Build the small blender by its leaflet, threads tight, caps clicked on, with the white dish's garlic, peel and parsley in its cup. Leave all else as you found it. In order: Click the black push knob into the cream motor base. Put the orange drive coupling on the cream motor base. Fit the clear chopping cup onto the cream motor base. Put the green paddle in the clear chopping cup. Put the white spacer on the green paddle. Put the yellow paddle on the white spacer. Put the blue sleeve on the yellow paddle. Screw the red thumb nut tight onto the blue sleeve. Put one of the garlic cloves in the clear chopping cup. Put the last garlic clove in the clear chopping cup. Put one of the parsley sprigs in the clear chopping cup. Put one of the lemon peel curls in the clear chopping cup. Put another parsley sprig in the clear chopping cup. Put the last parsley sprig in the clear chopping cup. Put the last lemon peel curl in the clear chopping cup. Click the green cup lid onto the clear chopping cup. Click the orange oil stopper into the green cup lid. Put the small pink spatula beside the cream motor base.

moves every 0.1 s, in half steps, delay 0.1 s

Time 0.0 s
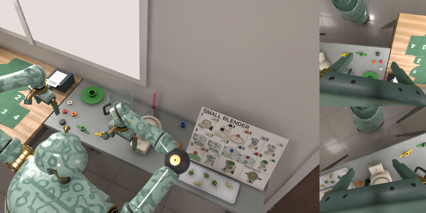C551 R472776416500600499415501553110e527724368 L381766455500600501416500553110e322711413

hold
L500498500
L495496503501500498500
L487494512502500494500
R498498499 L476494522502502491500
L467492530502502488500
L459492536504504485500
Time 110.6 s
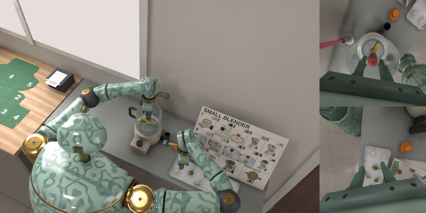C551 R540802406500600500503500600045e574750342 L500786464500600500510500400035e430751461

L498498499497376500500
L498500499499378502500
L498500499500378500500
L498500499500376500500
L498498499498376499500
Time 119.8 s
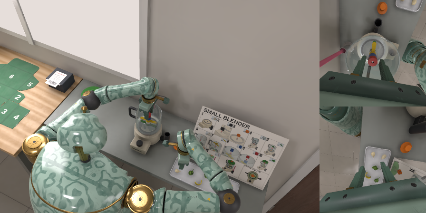C551 R540802406500600500503500600045e574750342 L500786464500600499456500410038e431756460

R500502500500500500495
R500510500 L498486499
R500524500500500500488 L498474499500496500500
R502544501 L498470499500480500500
R502558504500500500496 L496476499500462500500
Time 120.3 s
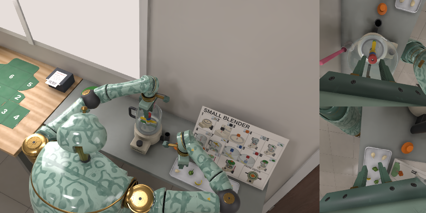C551 R540806406500600500503500600031e574751342 L499783464500600499458500409038e431754460

R502558504 L492476504500442500500
R502548501 L486474507499428502504
R500534500 L481474507499420502500
R500522500 L478478507500418500500
R500512500 L475482511500418500500
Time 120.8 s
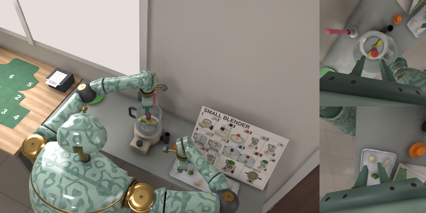C551 R541819407500600500503500600027e575755344 L496776465500600500523500403042e426742461

L474484512500420500500
R498500499 L473486514500420500500
L471490512497420500505
L470494514497418500500
L469496515500418500500
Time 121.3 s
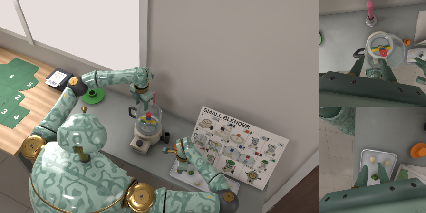C551 R541820407500600500503500600027e575756344 L490774468500600499577499437047e420734463

L470498517500418500500
L469500515499420502500
L469502515499420502500
L467504517500420500505
L466506516500418500500
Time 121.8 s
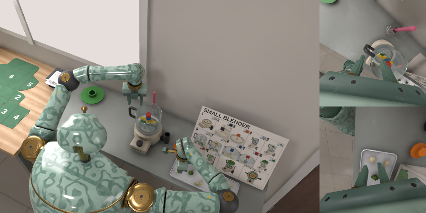C551 R541820407500600500503500600027e575756344 L482774473500600500600500505047e411727464

L464508517499418502500
L467508517499418502500
L467510517500420500500
L467512517500420500500e470474493
L464514517500420500505
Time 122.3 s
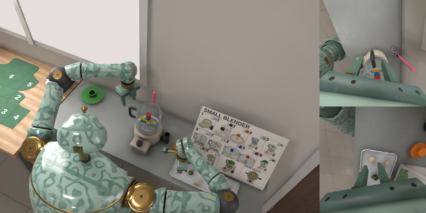C551 R541820407500600500503500600027e575756344 L473776477500600500571500571052e402722463

L467514517500420500500
L467514517499420502500e476494501
L467516517499418502500e475498502
L467516517500418500500e472506508
L467516517500418500500e469508508
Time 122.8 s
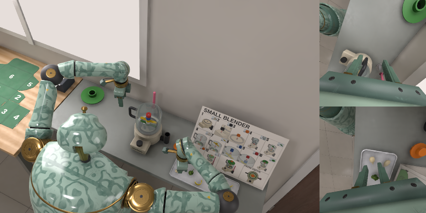C551 R541820407500600500503500600027e575756344 L464781482500600500498500600057e394718463

L469516515500420500505e475508508
L471518515500420500500e475506505
L471516515500420500500e476508506
L470516514500418500500e475512508
L471516515500418500500e480506504
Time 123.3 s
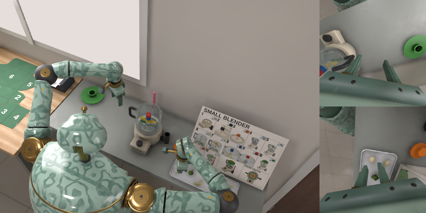C551 R541820407500600500503500600027e575756344 L456786486500600500432500573062e387721464

L474518512499418502500e480508504
L476514513500420500508e480508504
L477514512500420500500e480510504
L478512510500420500500e479514506
L482512509500422500500e485512505
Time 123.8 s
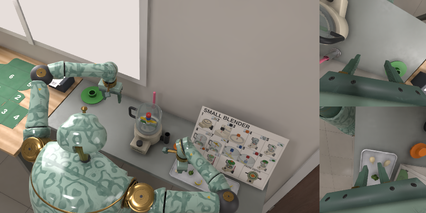C551 R540820407500600500503500600027e575756344 L450790489500600500400500510070e382723466

L485508508500428500500e487506502
L488506505500440500500e490506502
L492502504500452500500
L496502502500466500500
L497500500500478500500
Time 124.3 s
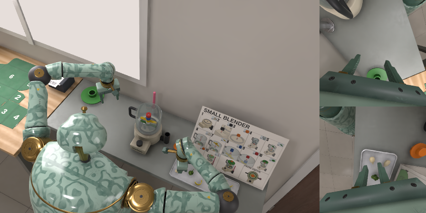C551 R540820407500600500503500600027e575756344 L447791491500600500407500463070e380724466

L497500500500490500500
hold
hold
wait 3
L500502497
hold
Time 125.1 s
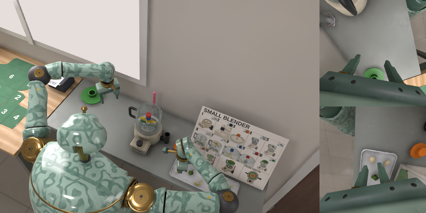C551 R540820407500600500503500600027e575756344 L447792491500600500410500456070e380723466

hold
L500498500
hold
R498500499
R493508499
R486516501
R484526500
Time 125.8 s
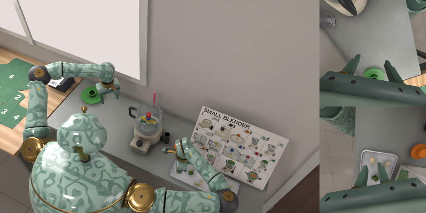C551 R540821407500600500503500600027e575756344 L447792491500600500410500456070e380724466

R487530500500500500497
R493526499
R497518500
R500508500500500500497
hold
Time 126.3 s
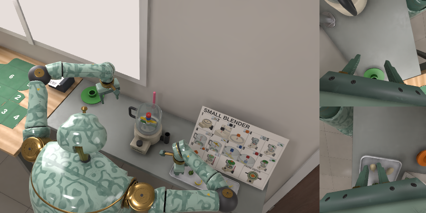C551 R538827407500600500503500600021e575758347 L447792491500600500410500456070e380724466

R498498499500500500497
hold
R498500499500500500497
R500500500
R500498500
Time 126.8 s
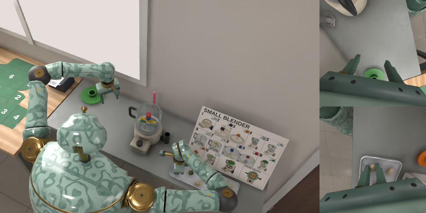C551 R537827407500600499503501600016e575758347 L447792491500600500410500456070e380724466

R500486500
R499472502500498500500
R493452515503490500500
R484436531500482500500
R474420549500476500500e493454557
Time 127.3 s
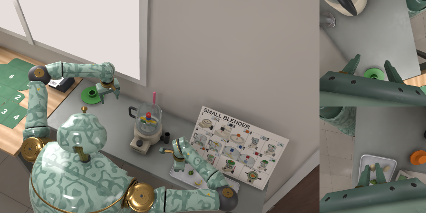C551 R537820409500600500499500600016e575756347 L447792491500600500410500456070e380724466

R467408564500474500500
R465402572500472500500
R462402575500472500500
R460406578500470500500
R457408582500470500500
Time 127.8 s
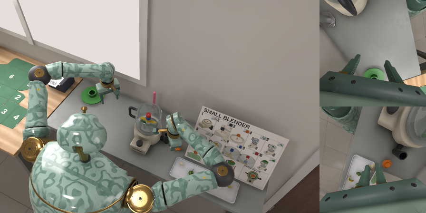C551 R528796426500600500475500597016e571743365 L447792491500600500410500456070e380724466

R456414583500468500500
R455420587502466501500
R451430592502464501500
R448442595500460500500
R449468593501458498500
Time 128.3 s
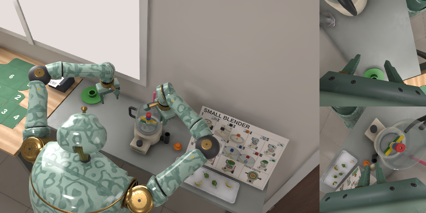C551 R514774451500600499443501582016e552727391 L447792491500600500410500456070e380723466

R453494586503460500500
R463518568503464500500
R475538547503472500500
R488560524501484498500
R496576507
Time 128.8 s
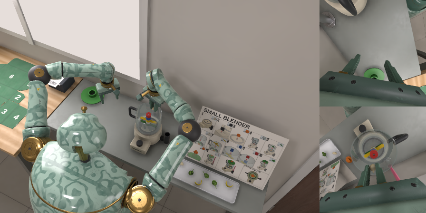C551 R505778467500600499423500564016e540727403 L447792491500600500410500456070e380723466

R503578500
R501572498502500501500
R501554498
R500536497
R498518499
